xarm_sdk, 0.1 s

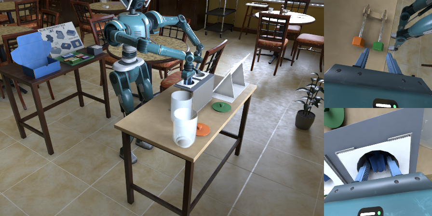R 597 -93 189, 0 0 -100, 4 -100 0, 49. L 316 449 65, 5 -61 -79, -100 -9 0, 49. Base. Camera 1453 -1542 1009, -51 69 -51, 80 60 1
right.set_servo_cartesian([596.7, -92.6, 188.6, -180.0, -0.2, 2.3])
right.set_gripper_position(381)
left.set_servo_cartesian([316.0, 449.4, 65.5, 179.7, -38.1, -84.9])
left.set_gripper_position(381)
base.move(0.0, 0.0, 0.0)

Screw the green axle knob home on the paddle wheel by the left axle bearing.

right.set_servo_cartesian([596.7, -92.6, 200.2, -180.0, -0.2, 2.2])
left.set_servo_cartesian([316.0, 449.5, 65.5, 179.7, -38.1, -84.9])
